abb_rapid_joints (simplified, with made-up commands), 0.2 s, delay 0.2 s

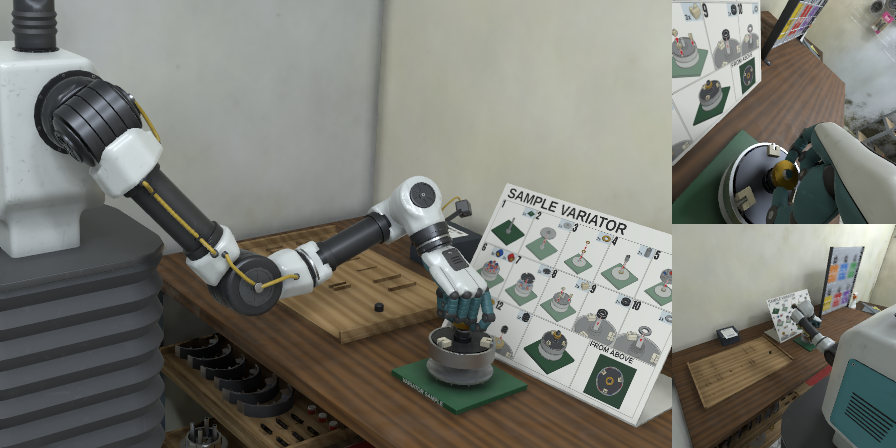R joints 33 13 76 -27 -99 72, 520 -438 99, 2 -2 -100, 9 -100 2, 16, tips 17 25 107, 17 68 108, 7 45 63, -10 42 56, -22 42 51. Torso joints 398. Base. Camera -520 -1460 761, 57 76 -32, 81 -59 4
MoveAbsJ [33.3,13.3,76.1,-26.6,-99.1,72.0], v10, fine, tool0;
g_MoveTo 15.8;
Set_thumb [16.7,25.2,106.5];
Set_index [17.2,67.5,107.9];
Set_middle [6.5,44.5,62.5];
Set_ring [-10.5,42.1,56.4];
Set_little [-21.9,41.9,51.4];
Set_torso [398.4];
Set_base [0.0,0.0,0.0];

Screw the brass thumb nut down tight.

MoveAbsJ [42.5,11.1,60.6,-30.9,-108.0,92.5], v400, fine, tool0;
g_MoveTo 0.7;
Set_thumb [17.2,34.0,103.2];
Set_index [18.2,58.4,104.2];
Set_middle [6.5,44.6,62.4];
Set_ring [-10.7,42.3,56.2];
Set_little [-21.1,41.0,52.1];
Set_base [0.1,0.0,0.0];
